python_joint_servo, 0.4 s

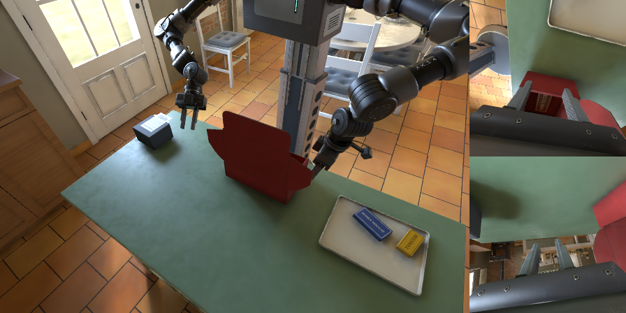R joints 51 35 -86 108 -9 -48 73, 563 -72 930, 67 43 -60, -55 83 -3, 30. L joints 83 67 -109 109 -55 -1 49, 425 398 921, 4 -26 -97, 98 18 -1, 60. Torso joints 840. Camera 945 596 1509, -47 -52 -71, -70 72 -6
right.servo_j([0.896, 0.604, -1.504, 1.893, -0.161, -0.842, 1.279])
right.gripper.move(0.030)
left.servo_j([1.452, 1.169, -1.911, 1.897, -0.959, -0.010, 0.854])
left.gripper.move(0.060)
torso.move(0.840)

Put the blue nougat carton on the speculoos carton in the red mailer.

right.servo_j([0.896, 0.604, -1.503, 1.893, -0.163, -0.841, 1.281])
left.servo_j([1.454, 1.268, -1.929, 1.652, -1.003, 0.164, 0.436])
